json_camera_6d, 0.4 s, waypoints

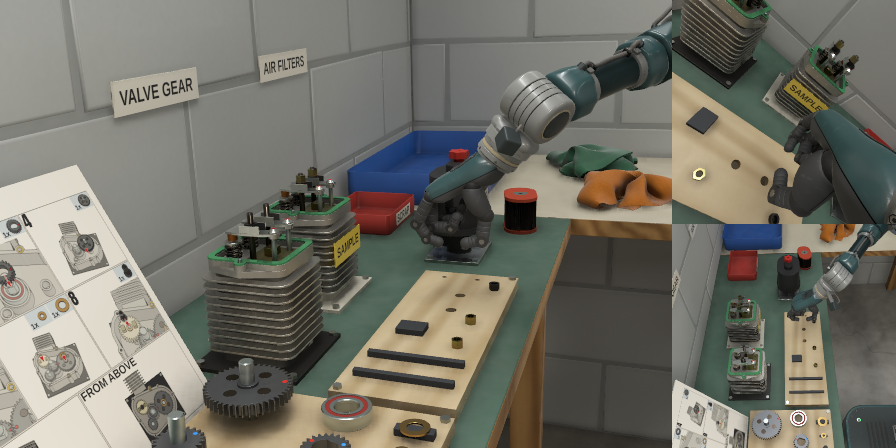R 159 36 1052, 3 96 28, -93 -7 36, 12, tips 17 28 106, 18 66 108, 6 44 74, -10 40 66, -21 40 60. Base. Camera 1240, -5 -96 -28
{"arm": {"position": [0.159, 0.036, 1.052], "rotation": [-0.368, 0.268, -0.891, -0.929, -0.071, 0.362], "gripper": 0.012, "thumb": [0.017, 0.028, 0.106], "index": [0.018, 0.066, 0.108], "middle": [0.006, 0.044, 0.074], "ring": [-0.010, 0.040, 0.066], "little": [-0.021, 0.040, 0.060]}, "base": [0.000, 0.000, 0.000]}

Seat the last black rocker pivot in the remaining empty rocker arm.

{"arm": {"position": [0.220, 0.063, 1.091], "rotation": [-0.375, 0.270, -0.887, -0.925, -0.057, 0.375], "gripper": 0.012, "thumb": [0.017, 0.027, 0.106], "index": [0.018, 0.066, 0.108], "middle": [0.006, 0.044, 0.074], "ring": [-0.010, 0.040, 0.065], "little": [-0.021, 0.040, 0.060]}, "base": [0.000, 0.000, 0.000]}
